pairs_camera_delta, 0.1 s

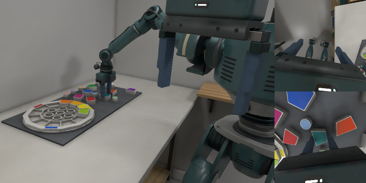R -167 14 1154, -6 95 31, 52 -24 82, 41. L 83 -2 297, -7 94 32, -67 -28 68, 110. Base. Camera 1215, 7 -94 -32

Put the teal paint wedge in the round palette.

R: position x=+0 y=-5 z=-2 rotation rx=+0.1 ry=+0.0 rz=-0.1 grip=-10 | base forward=+0 left=+0 turn_left=+0.0
